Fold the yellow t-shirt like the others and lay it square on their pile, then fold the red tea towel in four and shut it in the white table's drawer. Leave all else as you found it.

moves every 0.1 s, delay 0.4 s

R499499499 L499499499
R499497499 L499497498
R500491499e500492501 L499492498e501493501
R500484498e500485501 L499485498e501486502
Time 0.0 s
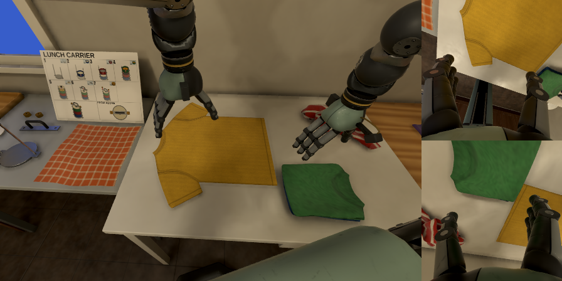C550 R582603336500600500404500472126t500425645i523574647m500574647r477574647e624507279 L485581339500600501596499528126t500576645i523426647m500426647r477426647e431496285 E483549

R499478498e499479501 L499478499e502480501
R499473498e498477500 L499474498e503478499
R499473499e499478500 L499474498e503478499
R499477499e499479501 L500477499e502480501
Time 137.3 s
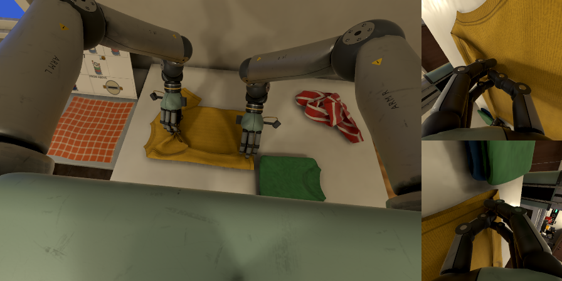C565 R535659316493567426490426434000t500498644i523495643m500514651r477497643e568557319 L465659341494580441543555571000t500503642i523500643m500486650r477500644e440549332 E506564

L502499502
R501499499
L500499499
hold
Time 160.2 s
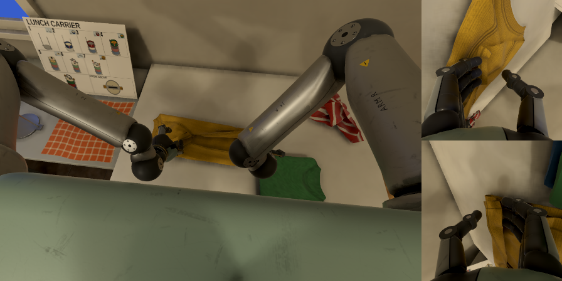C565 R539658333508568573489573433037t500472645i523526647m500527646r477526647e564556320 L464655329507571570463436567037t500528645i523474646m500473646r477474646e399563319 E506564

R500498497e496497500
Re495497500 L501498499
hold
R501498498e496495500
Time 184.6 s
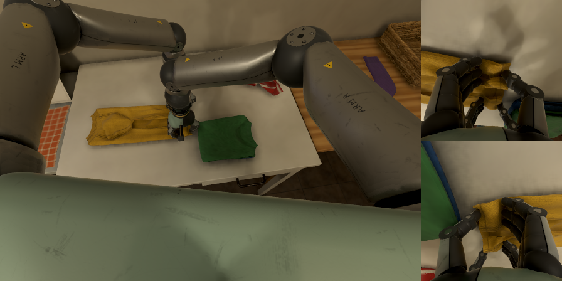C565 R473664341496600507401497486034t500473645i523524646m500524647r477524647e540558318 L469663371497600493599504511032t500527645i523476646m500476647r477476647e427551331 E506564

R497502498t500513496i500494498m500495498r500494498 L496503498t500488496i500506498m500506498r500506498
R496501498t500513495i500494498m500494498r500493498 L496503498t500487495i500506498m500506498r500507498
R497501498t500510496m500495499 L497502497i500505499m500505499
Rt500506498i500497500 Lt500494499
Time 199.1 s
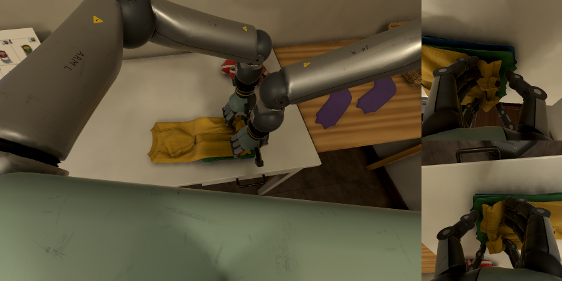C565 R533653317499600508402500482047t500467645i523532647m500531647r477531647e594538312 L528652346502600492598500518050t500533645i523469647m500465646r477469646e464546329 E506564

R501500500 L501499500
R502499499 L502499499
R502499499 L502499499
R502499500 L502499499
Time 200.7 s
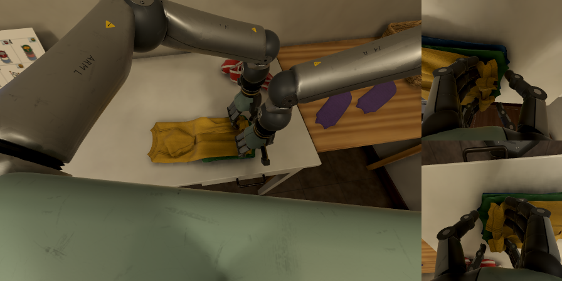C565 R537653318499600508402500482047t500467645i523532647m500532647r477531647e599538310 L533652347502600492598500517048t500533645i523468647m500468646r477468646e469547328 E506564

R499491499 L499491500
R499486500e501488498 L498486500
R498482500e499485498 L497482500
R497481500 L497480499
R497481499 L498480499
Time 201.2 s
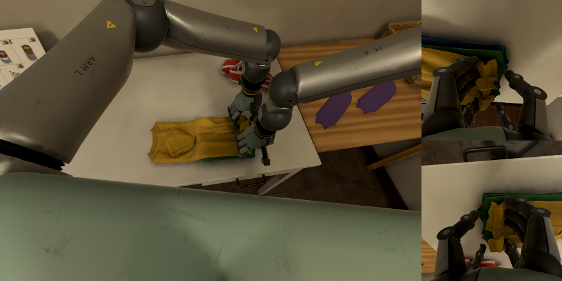C565 R538652318499600508402500482047t500467645i523532647m500532647r477531647e599538310 L533651347502600492598500517048t500533645i523468647m500468646r477468646e469547327 E506564

R498480500 L498481500
R499481500 L498481500
R499485500 L498484499
R498489499 L499489499
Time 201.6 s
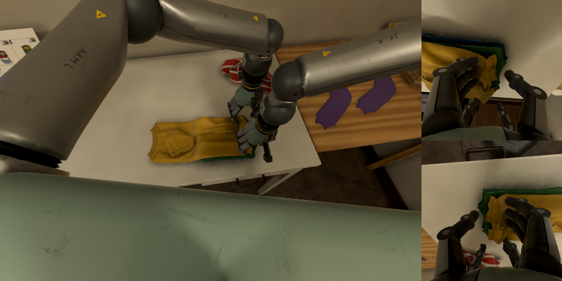C565 R537645318499600508402500483047t500467645i523532647m500532647r477531647e599532309 L532645347502600492598500517048t500533645i523468647m500468646r477468646e467542328 E506564

hold
R499498499 L499498499
L498499499
hold
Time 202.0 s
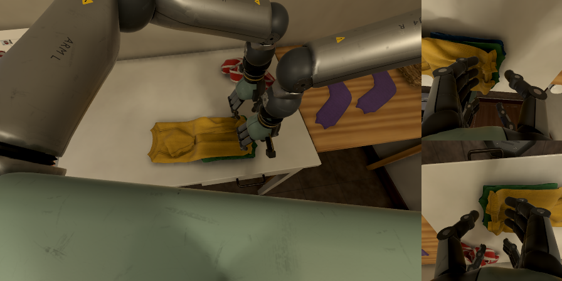C565 R537638318499600508402500483047t500467645i523532647m500532647r477531647e600527307 L532637348502600492598500517048t500533645i523468647m500468646r477468646e466538328 E506564

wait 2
R497501499500500501500 L497501499500500501500
R494502500499500502500 L495503499500500502500
R491505501499500504500 L491506500500500504500
R488507501499500505500 L488508500500500505500
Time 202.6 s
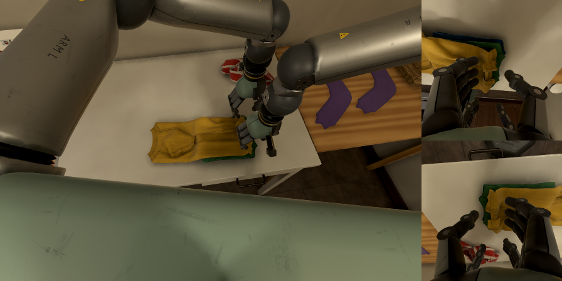C565 R537637318499600508401500483047t500467645i523532647m500532647r477531647e600526307 L532636348502600492598500517048t500533645i523468647m500468646r477468646e466537328 E506564

R488508501499499506500 L489509499499501506500
R489509501499499506500 L490511499499501506500
R492511500499500506500e508511498 L492512499500501506500
R495512499499500506500e508511497 L495512499500501506500
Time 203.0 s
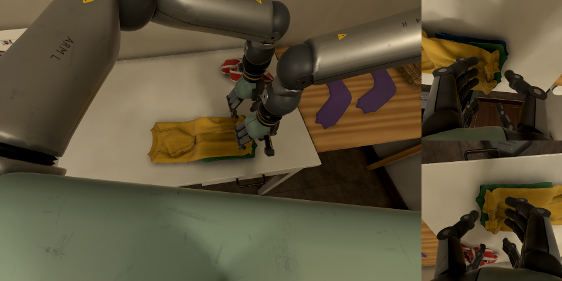C565 R535638319495600507402497483047t500467645i523532647m500532647r477531647e601528307 L530637348498600492598503517048t500533645i523468647m500468646r477468646e467537328 E506564

R497512500 L497512499500500504500
R499512500 L498513499
R499513499 L498513499
R498513499 L498513498
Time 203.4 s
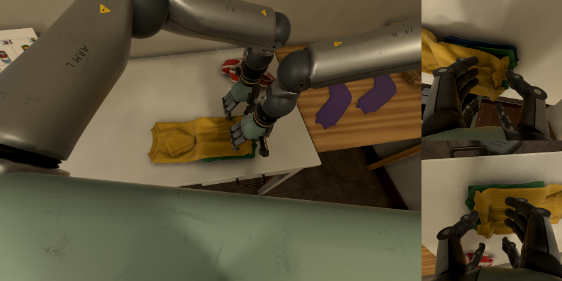C565 R530642319487599505402488482047t500467645i523532647m500532647r477531647e603533307 L526642348489599491598512516048t500533645i523468647m500468646r477468646e472540326 E506564

R499510499 L499510499
R499506499 L500506499
hold
hold
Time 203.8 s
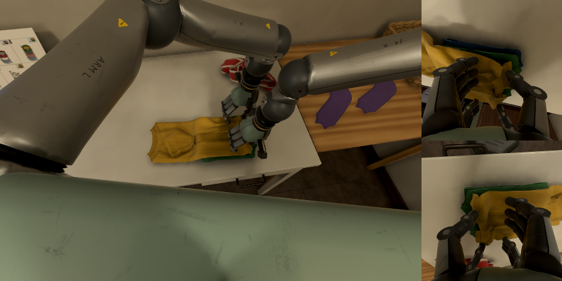C565 R529648319483599504403484482047t500467645i523532647m500532647r477531647e604537307 L525648348486598490597516516048t500533645i523468647m500468646r477468646e475544325 E506564

R499499499
L498500499
hold
hold
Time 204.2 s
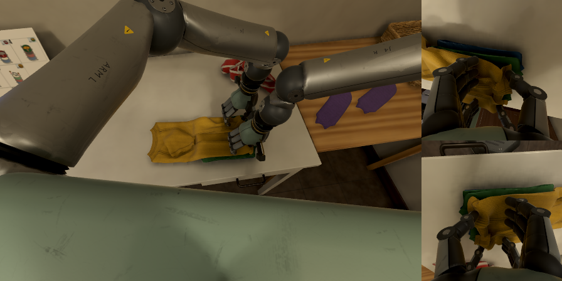C565 R529652319483599504403485482047t500467645i523532647m500532647r477531647e603540308 L525652348486599490597516516048t500533645i523468647m500468646r477468646e476546325 E506564

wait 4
R499500499t500499499 Lt500501501
R499500499499500500500
L498500498
hold
L498500499500501500500
Rt500500501
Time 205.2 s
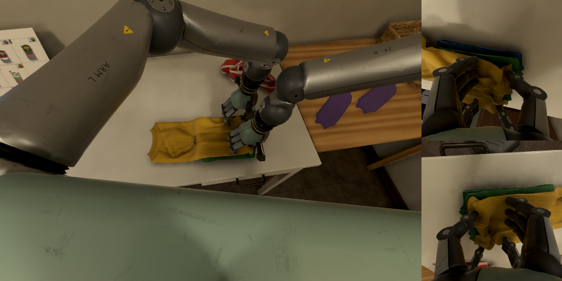C565 R530652319483599504403484482047t500467645i523532647m500532647r477531647e604540308 L525652348486599491597516516048t500533645i523468647m500468646r477468646e476546325 E506564

hold
hold
Rt500501500 L499500498
R500499500 L500500498t500500499
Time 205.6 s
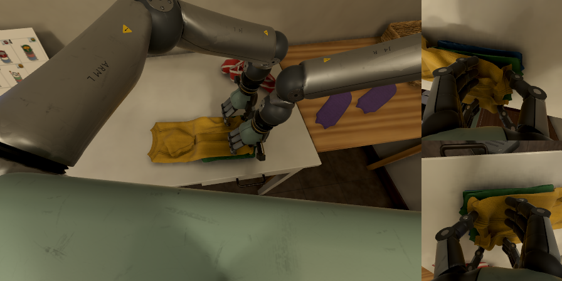C565 R530652319483599504403484482048t500466644i523532647m500532647r477531647e604540308 L525651348486599491598515515048t500534645i523468647m500468646r477468646e476546325 E506564

R502499500 L502500499
R504500500 L503500499
R505500500 L504500500
R505500500 L505499500
R504500500 L505499500
R504500500 L504500500
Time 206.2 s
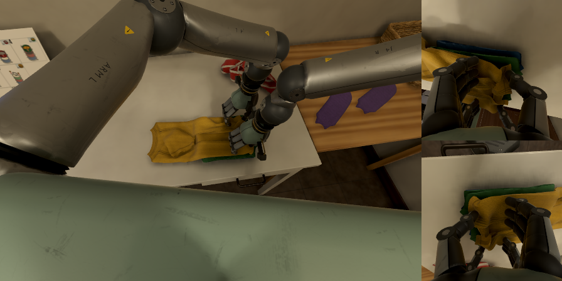C565 R531652320483599504403484482047t500467645i523532647m500532647r477531647e604540307 L526652348486599491598515515048t500533645i523468647m500468646r477468646e477546325 E506564

R505499500 L504500500
R505499500 L504499500t500500501
R504500500 L504500499
R502500500 L503500499
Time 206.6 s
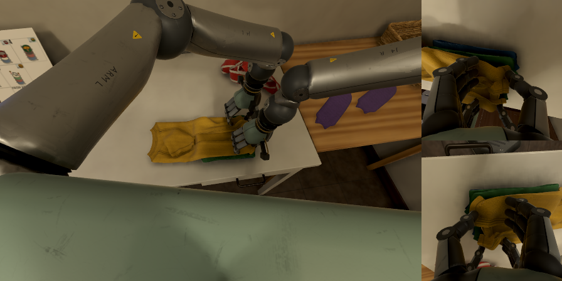C565 R533652320483599503403484482047t500467645i523532647m500532647r477531647e606540306 L528652349486599491598516515048t500533644i523468647m500468646r477468646e479547323 E506564

R501500500
L499500499t500502501
Lt500503500
R499499499
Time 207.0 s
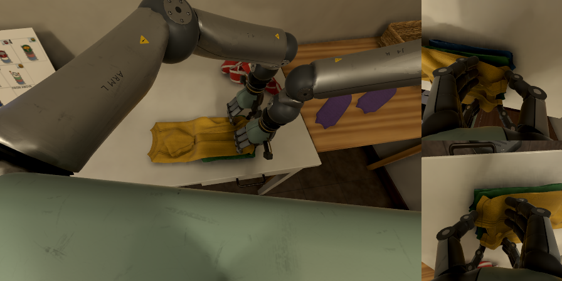C565 R535652320483599503403484482047t500467645i523532647m500532647r477531647e608540305 L530652349486599491598516515046t500532645i523468647m500468646r477468646e482548322 E506564

Lt500504500
hold
R499498499 L499499499t500504501
R499494499 L499495499
R499489499 L498489499
R499483499 L498482499t500501500
R498479499 L499478498t500499500
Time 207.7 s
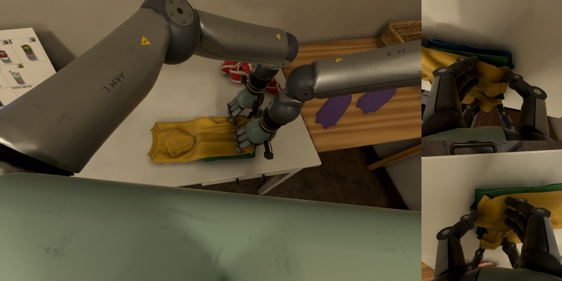C565 R535652321483599503403484482047t500467645i523532647m500532647r477531647e608540305 L531652349486599491598515515047t500533645i523468647m500468646r477468646e483548322 E506564

R498478499501500499500 L498478498500500499500
R496480498501500497500 L495480499500499497500t500498500
R492483497501500495500 L490483499501499495500
R486484497501500493500e472483514 L485484498501499493500
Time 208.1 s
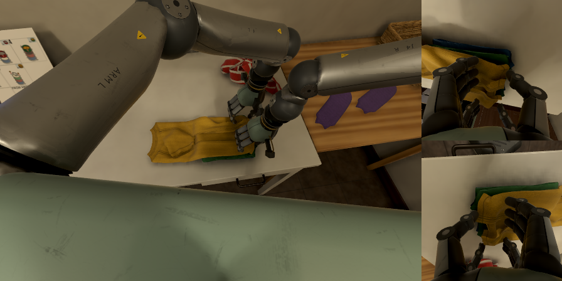C565 R535648320483599503403484482047t500467645i523532647m500532647r477531647e609537303 L531648349486599491598515515050t500535645i523468647m500468646r477468646e482545322 E506564

R480485496501500492500e464482517 L480485498501499493500
R478486495501500493500e463484515 L478486498501499493500
R483491495501501494500e471492512 L483490497501500495500
R489494497e482496507 L490494498500500497500
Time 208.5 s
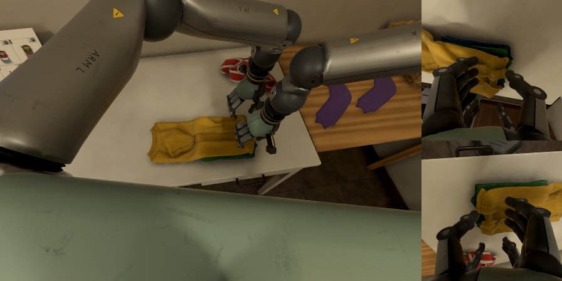C565 R534639320487599505402488482047t500467645i523532647m500532647r477531647e606531305 L529639349490599491598511516049t500534645i523468647m500468646r477468646e474539325 E506564

R496498498500500499500 L496497498
hold
L500499499500500500500
hold
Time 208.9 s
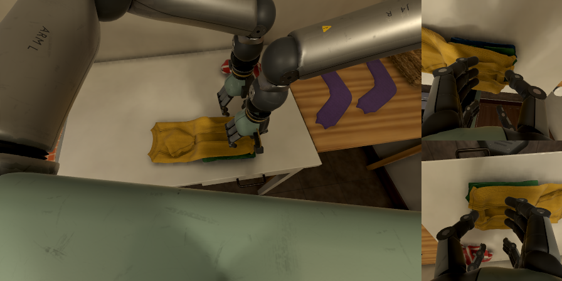C565 R527634319498600507401499483047t500467645i523532647m500532647r477531647e593525310 L522634348500600493598501517048t500534645i523468647m500468646r477468646e458534329 E506564

B499502500
B497511500
B493525500
B489539500
